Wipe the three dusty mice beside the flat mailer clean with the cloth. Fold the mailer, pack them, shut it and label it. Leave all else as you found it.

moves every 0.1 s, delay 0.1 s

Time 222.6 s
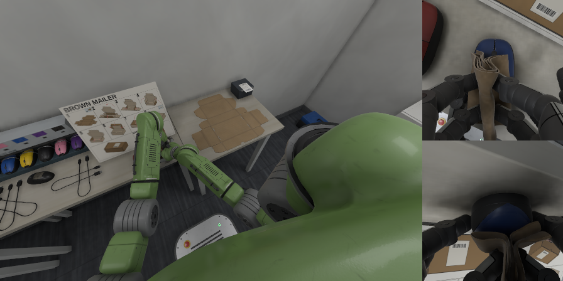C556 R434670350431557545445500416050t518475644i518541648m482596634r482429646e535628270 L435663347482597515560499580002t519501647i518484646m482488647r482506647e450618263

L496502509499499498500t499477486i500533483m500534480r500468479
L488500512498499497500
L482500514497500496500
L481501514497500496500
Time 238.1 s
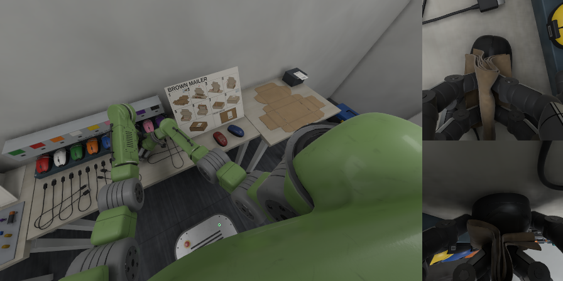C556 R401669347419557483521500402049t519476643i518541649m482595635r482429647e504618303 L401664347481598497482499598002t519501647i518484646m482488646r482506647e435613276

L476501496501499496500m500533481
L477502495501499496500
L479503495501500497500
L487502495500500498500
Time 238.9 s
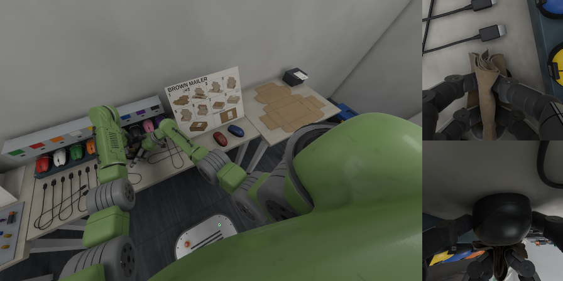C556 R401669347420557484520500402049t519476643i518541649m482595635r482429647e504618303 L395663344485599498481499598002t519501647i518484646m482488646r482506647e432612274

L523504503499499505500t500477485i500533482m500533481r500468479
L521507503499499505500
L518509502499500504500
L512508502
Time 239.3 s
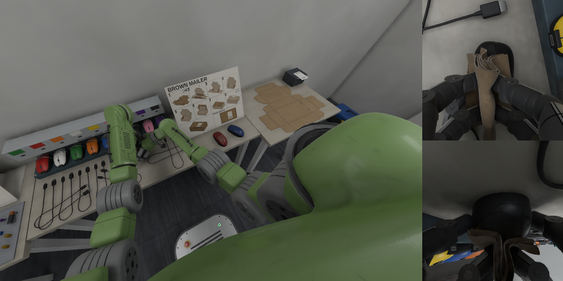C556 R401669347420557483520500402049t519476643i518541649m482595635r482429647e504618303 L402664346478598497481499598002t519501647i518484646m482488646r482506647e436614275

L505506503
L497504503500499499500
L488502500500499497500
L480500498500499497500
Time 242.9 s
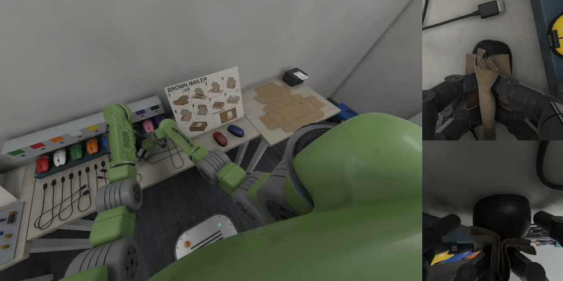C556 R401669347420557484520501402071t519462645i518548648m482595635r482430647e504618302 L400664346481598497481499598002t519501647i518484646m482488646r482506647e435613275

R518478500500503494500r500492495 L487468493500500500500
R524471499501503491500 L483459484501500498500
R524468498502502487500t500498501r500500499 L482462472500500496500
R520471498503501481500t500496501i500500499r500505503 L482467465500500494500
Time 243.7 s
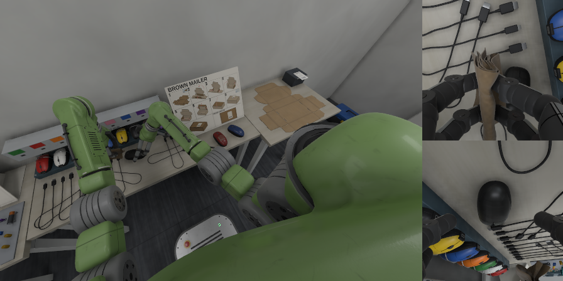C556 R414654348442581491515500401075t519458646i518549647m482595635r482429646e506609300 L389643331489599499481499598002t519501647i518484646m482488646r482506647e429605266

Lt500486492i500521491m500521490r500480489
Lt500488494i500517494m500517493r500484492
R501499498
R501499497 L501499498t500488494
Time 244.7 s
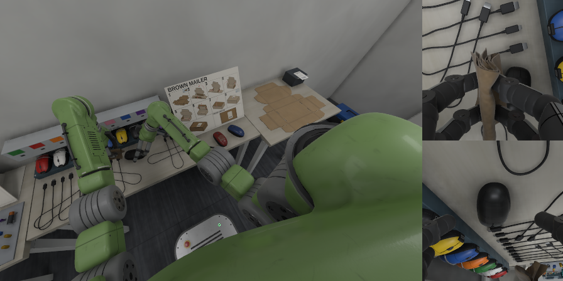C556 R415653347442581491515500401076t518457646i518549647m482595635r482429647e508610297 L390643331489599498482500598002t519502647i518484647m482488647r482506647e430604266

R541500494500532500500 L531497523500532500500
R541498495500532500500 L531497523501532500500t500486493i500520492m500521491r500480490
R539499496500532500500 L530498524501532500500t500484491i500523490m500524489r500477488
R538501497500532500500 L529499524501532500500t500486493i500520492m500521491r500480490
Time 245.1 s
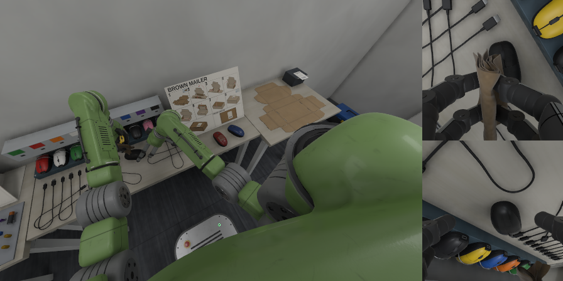C556 R430653346444581517471500404077t518457646i518549647m482595635r482429647e522616282 L401642341489599503526500597002t519502647i518484647m482488647r482506647e434603271

R537501497500532500500 L528499524500532499500t499484491i500523490m500524489r500477488
R537500496500533500500e522504477 L528499523500532499500t499481489i500526488m500527486r500474485
R538499496500533499500e519504481 L529498523501532500500t499479488i500529486m500529484r500471483
R536499497500531499500 L528498521501529500500t499477486i500532483m500532482r500468480
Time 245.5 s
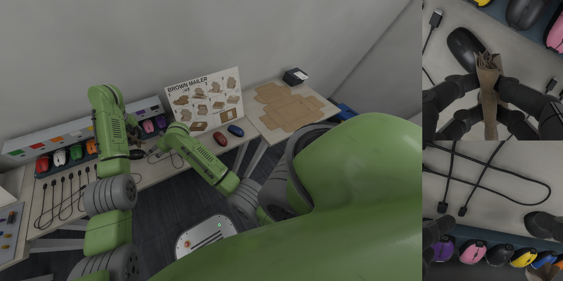C556 R446653346457581540431499427077t518457646i518549647m482595635r482429647e532617271 L413642351492599506566500575002t519502647i518484647m482488647r482506647e438600276

R523499498501520500500 L518498514501519500500t499477485i500533482m500533480r500467478
R509500499 Lr500467479
R501500499 Lt499479487i500530485m500530483r500471482
Lt499482490i500526488m500526487r500474485
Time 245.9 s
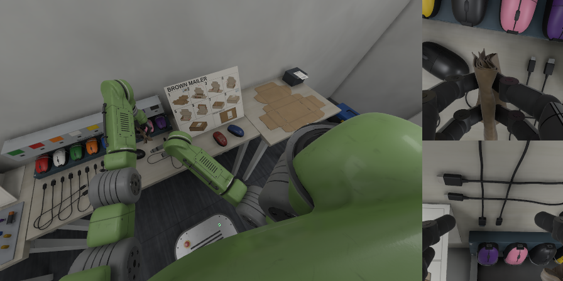C556 R453653346467580549417499445077t518457646i518549647m482595635r482429647e535617269 L419641356494599509582500558002t519501647i518484646m482488647r482506647e439598278

Lt499480488i500529486m500529484r500471483
Lt499478486i500532484m500532482r500469480
Lt499477486i500533483m500533481r500467479
R501500500
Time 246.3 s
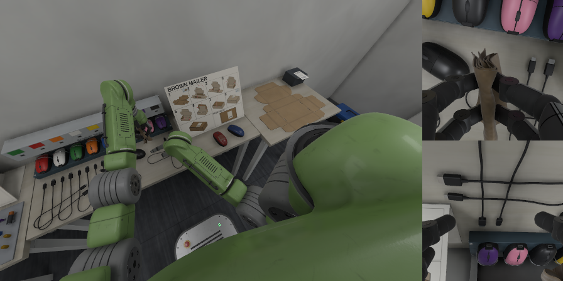C556 R454653346467581549417500445077t518457646i518549647m482595635r482429647e535617269 L419641356494599509581500558002t519501647i518484646m482488647r482506647e439599278

Re496507502
Re496507502 L500499499
hold
hold
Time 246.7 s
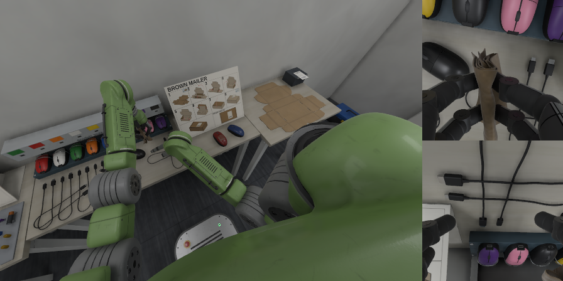C556 R454653346467581549417500445077t518457646i518549647m482595635r482429647e535619269 L419641356494599509581500558002t519501647i518484646m482488647r482506647e439598278

B499497500
B497489500
B493478500
B490466500
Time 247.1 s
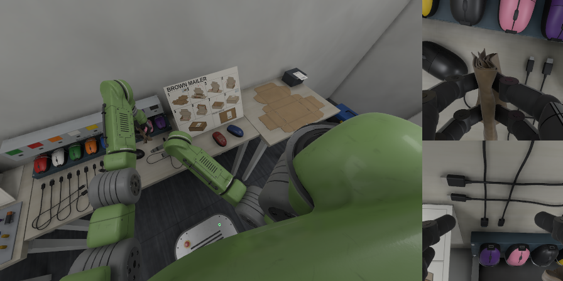C556 R455653346468581549417500445077t518457646i518549647m482595635r482429647e537618270 L420642356495599509581499558002t519501647i518484646m482488647r482506647e441598278

B487456500
B484447500
B482441500
B480437500
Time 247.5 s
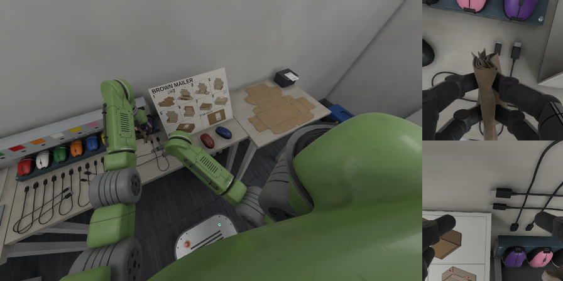C556 R454653346467581549417500445077t518457646i518549647m482595635r482429647e535618269 L419641356494599509581500558002t519501647i518484646m482488647r482506647e440598278

B480436500
B481437500
B482440500
B483445500
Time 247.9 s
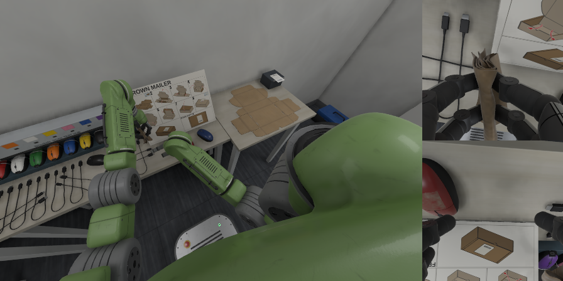C556 R453653346467581549417500445077t518457646i518549647m482595635r482429647e534619269 L419641356494599509581500558002t519501647i518484646m482488647r482506647e438598278

B485453500
B488462500
B492473500
R497500498500500499500 B496484500
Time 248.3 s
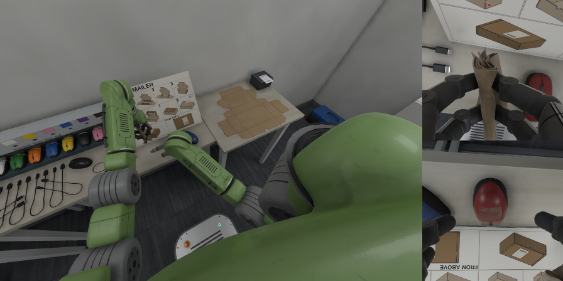C556 R453653346467581549417499445077t518457646i518549647m482595635r482429647e533619269 L418641356493599509581500558002t519501647i518484646m482488647r482506647e437599277

hold
hold
hold
hold
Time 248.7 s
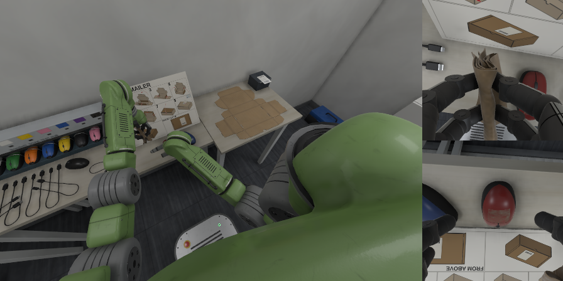C556 R454654346468581549417500445077t518457646i518549647m482595635r482429647e535618269 L419641356494599509581500558002t519501647i518484646m482488647r482506647e439598278

hold
hold
hold
hold
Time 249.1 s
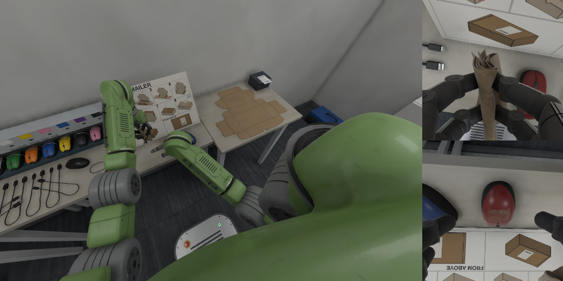C556 R454653346467581549417500445077t518457646i518549647m482595635r482429647e534618269 L419641356494599509581500558002t519501647i518484646m482488647r482506647e439599278

hold
hold
R496508500508501505500 L509505500
R492517502516501510500 L518512502
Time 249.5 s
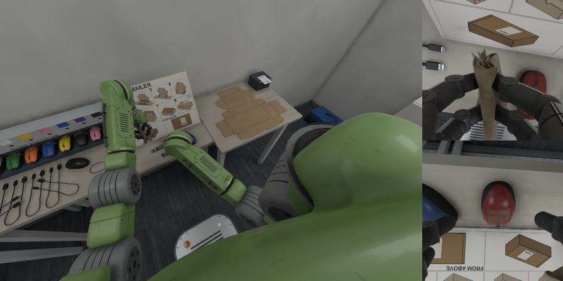C556 R453654346466578552416500445077t518457646i518549647m482595635r482429647e536620269 L420642356494599509581500558002t519501647i518484646m482488647r482506647e440599278

R491522504519501512500 L524516503500501500500
R491519506517500511500 L524516503
R490517507511500508500 L523516503
R491515508507500505500 L521516503
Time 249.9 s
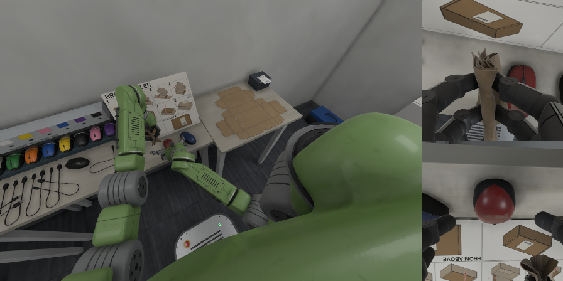C556 R449662349457560567416500446077t518457646i518549647m482595635r482429647e540627265 L429649358494599509582500558002t519501647i518484646m482488647r482506647e443603278

R492513509 L521515504500501500500
R493512509 L522515503
R493510510 L523515503
R494509509 L521514503501501499500
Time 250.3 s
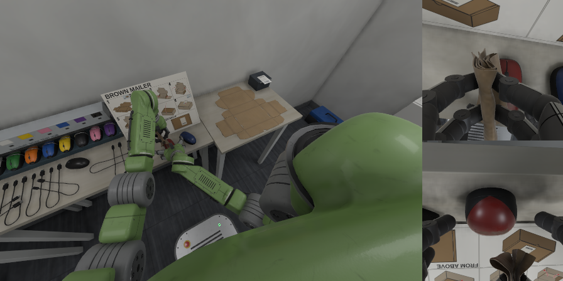C556 R445667354456557569416500446077t518457646i518549647m482595635r482429647e537629267 L438655360494599508582500557002t519501647i518484646m482488647r482506647e448606278

R497506505 L513508502
hold
hold
L500499498
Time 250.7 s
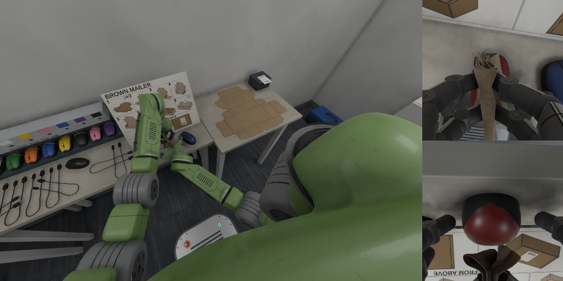C556 R444669355456557569416500446077t518457646i518549647m482595635r482429647e536629268 L442658361495599509582499557002t519501647i518484646m482488647r482506647e449607278

hold
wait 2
R499500499 L499499499
hold
hold
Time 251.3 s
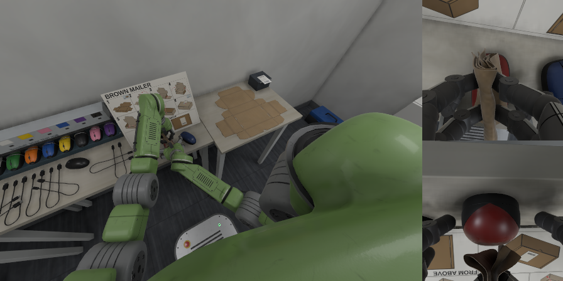C556 R444669355456557569416500446077t518457646i518549647m482595635r482429647e536629268 L441658361495599509582499557002t519501647i518484646m482488647r482506647e449607278

R500499499
hold
Rt500512500i500481500
Rt500513500i500482500
Ri500483500
Rt500506499i500488500
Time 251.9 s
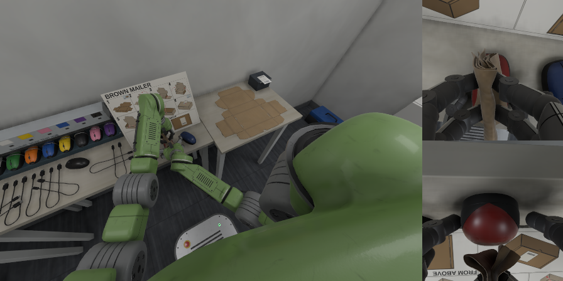C556 R444669355456557569416500446053t518467646i518535647m482595635r482429647e536629268 L441658361495599509582499557002t520501647i518484646m482488647r482506647e449607278

Rt501509496i500484498
Rt501510496i500484498
Rt501512496
Rt500516495
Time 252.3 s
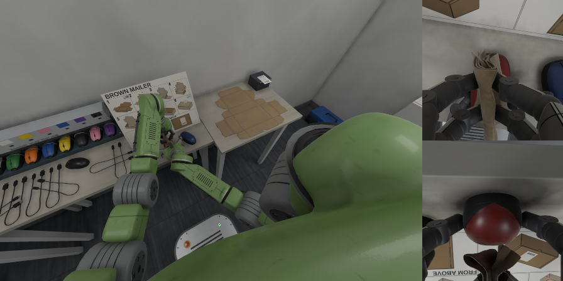C556 R444669355456557569416500446050t519467645i518533648m482595635r482429647e536629268 L441658361495599509582499557002t520501647i518484646m482488647r482506647e449607278

Rt500519494
Rt499521494i500484497
hold
hold
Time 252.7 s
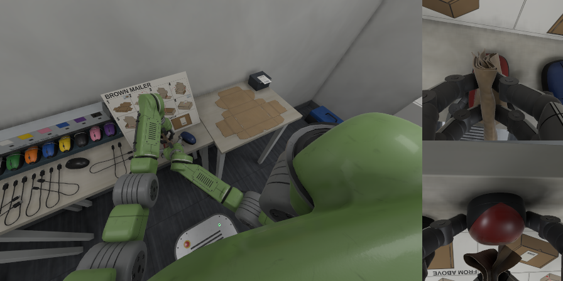C556 R444669355456557569416500446049t519473644i518538649m482595635r482429647e536629268 L441658361495599509582499557002t519501647i518484646m482488647r482506647e449607278

hold
L499504498501502501500
L498511496504505503500
L498512494505506503500
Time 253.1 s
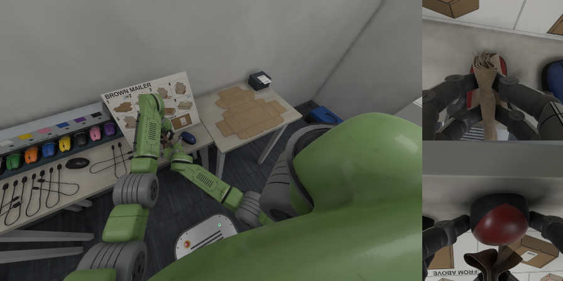C556 R444669355456557569416500446049t518474644i518539649m482595635r482429647e536629268 L441659360494599510583499555001t520501647i518484646m482488647r482506647e449609277

L500506494t499482490i500525489m500526487r500475486
L501502495502501501500t499488494i500516494m500517493r500483492
L502502496t499487493i500518493m500519492r500482491
L502503493501500501500t499488494i500516494m500517493r500483492
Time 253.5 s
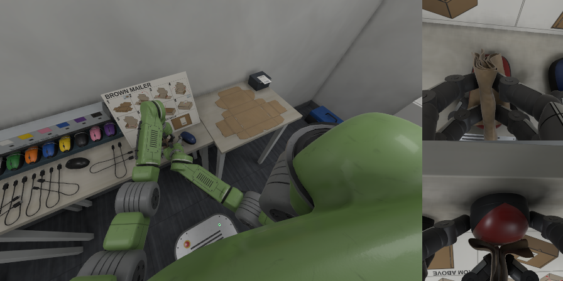C556 R444669355456557569416500446049t518474644i518539649m482595635r482429647e536629268 L441662359492599515586499552002t519502647i518484647m482488647r482506647e450613273

L504501487502500501500
L506504483503500502500
L506506484503500502500t499487493i500518493m500519492r500481491
L506505490t499488494i500517494m500517493r500483492
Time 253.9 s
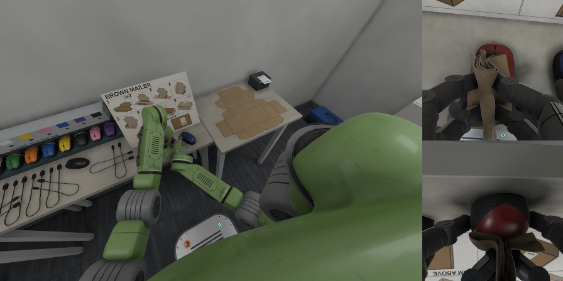C556 R444669355456557569416499446049t518474644i518539649m482595635r482429647e536629268 L443663354490598519586499552002t519502647i518484647m482488647r482506647e451617266

L506504498t499486493i500520492m500521491r500480490
L503503506499500499500t499484491i500523490m500524488r500477487
L497501513498500498500t499481489i500526488m500527486r500474485
L491501518496500498500t499479488i500529486m500529484r500471483
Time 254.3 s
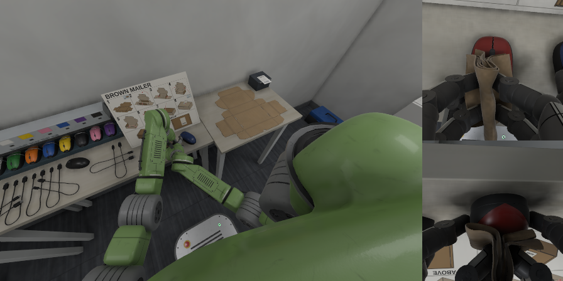C556 R444669355455557569416499446049t518474644i518539649m482595635r482429647e535629269 L444663355490598518586499551002t519502647i518484647m482488647r482506647e451616269

L488501520496500498500t499477486i500532483m500532482r500468480
L488502519496500498500t499477485i500533482m500533481r500467479
L489503517497500498500
L492501510498500498500
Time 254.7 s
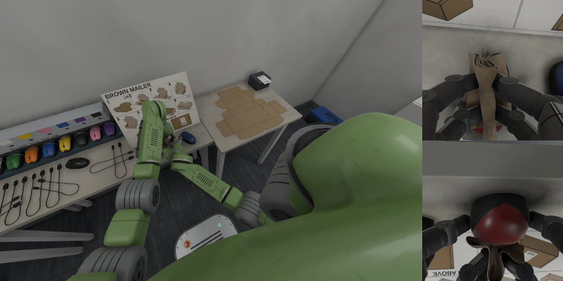C556 R444669355455557569416499446049t518474644i518539649m482595635r482429647e535629268 L440663362493599512586500551002t519501647i518484646m482488647r482506647e448609279

L495499499500500499500
L499498489502500501500
L505499483504500502500
L509502480505500502500
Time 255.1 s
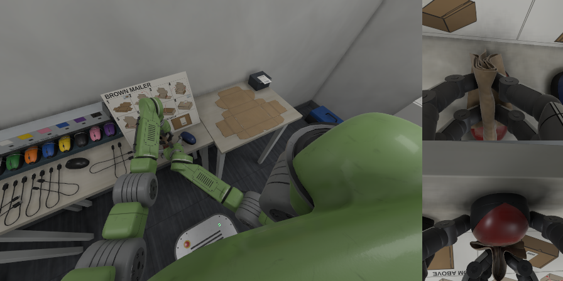C556 R444669355455557569416499446049t518474644i518540649m482595635r482429647e536629268 L439663361493599512586500551002t519501647i518484646m482488647r482506647e448611276

L511505479504500502500
L510507481503500502500
L509510484503500502500
L507510489
